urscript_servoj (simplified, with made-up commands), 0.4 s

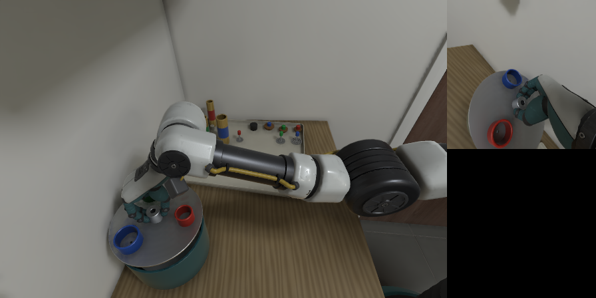R joints 77 8 42 10 -75 -10, 755 -296 915, 0 1 -100, 100 8 0, 21, tips 15 29 124, 23 64 125, 5 65 125, -10 43 56, -22 42 51. Torso joints 240. Base. Camera 595 -15 1325, -1 -75 -67, -99 9 -9
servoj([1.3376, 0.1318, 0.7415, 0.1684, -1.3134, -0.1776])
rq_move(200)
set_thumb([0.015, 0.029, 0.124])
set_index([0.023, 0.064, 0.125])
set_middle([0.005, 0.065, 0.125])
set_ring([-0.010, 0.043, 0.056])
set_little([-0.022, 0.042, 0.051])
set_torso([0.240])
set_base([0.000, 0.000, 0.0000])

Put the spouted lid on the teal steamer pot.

servoj([1.3190, 0.1305, 0.7427, 0.1690, -1.2953, -0.1780])
rq_move(240)
set_thumb([0.017, 0.058, 0.113])
set_index([0.021, 0.049, 0.119])
set_middle([0.006, 0.050, 0.119])
set_ring([-0.010, 0.044, 0.056])
set_little([-0.021, 0.042, 0.051])
